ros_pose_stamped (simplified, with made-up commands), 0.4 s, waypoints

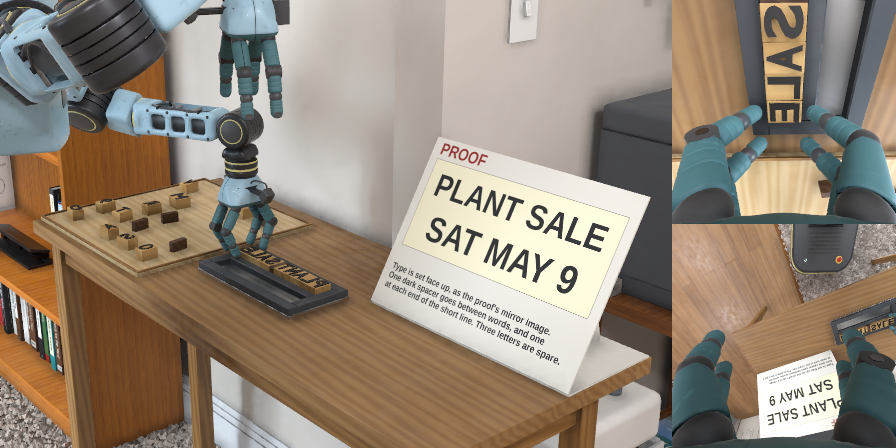R 343 -279 425, 0 0 -100, 0 100 0, 112, tips 19 -66 131, 19 66 131, -19 66 131, -19 -66 131. L 432 199 37, 0 -1 -100, -94 -35 0, 43, tips 19 30 131, 19 -29 131, -19 -26 130, -19 26 130. Base. Camera 47 -1586 736, 28 90 -34, 95 -30 0
right_pose: {position: {x: 0.3432, y: -0.2794, z: 0.4253}, orientation: {x: -0.001, y: -1.000, z: 0.000, w: 0.001}}
right_gripper: {position: 0.1117}
right_thumb: {thumb_x: 0.0186, thumb_y: -0.0659, thumb_z: 0.1311}
right_index: {index_x: 0.0186, index_y: 0.0657, index_z: 0.1312}
right_middle: {middle_x: -0.0186, middle_y: 0.0657, middle_z: 0.1312}
right_ring: {ring_x: -0.0186, ring_y: -0.0657, ring_z: 0.1312}
left_pose: {position: {x: 0.4315, y: 0.1991, z: 0.0372}, orientation: {x: 0.823, y: -0.568, z: 0.001, w: 0.003}}
left_gripper: {position: 0.0428}
left_thumb: {thumb_x: 0.0190, thumb_y: 0.0297, thumb_z: 0.1314}
left_index: {index_x: 0.0186, index_y: -0.0294, index_z: 0.1313}
left_middle: {middle_x: -0.0186, middle_y: -0.0260, middle_z: 0.1304}
left_ring: {ring_x: -0.0186, ring_y: 0.0255, ring_z: 0.1305}
base: {forward: 0.0000, left: 0.0000, turn_left: 0.000}

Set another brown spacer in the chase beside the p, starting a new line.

right_pose: {position: {x: 0.3432, y: -0.2790, z: 0.4254}, orientation: {x: -0.001, y: -1.000, z: 0.001, w: 0.001}}
right_thumb: {thumb_x: 0.0186, thumb_y: -0.0658, thumb_z: 0.1312}
left_pose: {position: {x: 0.4040, y: 0.2222, z: 0.0690}, orientation: {x: 0.823, y: -0.568, z: 0.001, w: 0.004}}
left_middle: {middle_x: -0.0186, middle_y: -0.0293, middle_z: 0.1309}
left_ring: {ring_x: -0.0186, ring_y: 0.0296, ring_z: 0.1313}
